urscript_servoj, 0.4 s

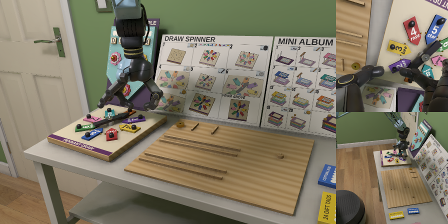R joints 31 58 30 97 -42 36 -71, 740 -106 82, 0 4 -100, -4 100 4, 36, tips 0 -31 158, 30 124 157, 0 28 160, -30 125 156. Torso joints 638. Camera -135 -589 495, 84 36 -40, 36 -93 -8
servoj([0.5489, 1.0192, 0.5283, 1.6976, -0.7298, 0.6360, -1.2371])
rq_move(195)
set_thumb([0.000, -0.031, 0.158])
set_index([0.030, 0.124, 0.157])
set_middle([0.000, 0.028, 0.160])
set_ring([-0.030, 0.125, 0.156])
set_torso([0.638])

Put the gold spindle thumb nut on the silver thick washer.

servoj([0.7099, 1.1218, 0.6846, 1.5944, -0.8992, 0.7876, -1.8728])
rq_move(196)
set_ring([-0.030, 0.125, 0.157])
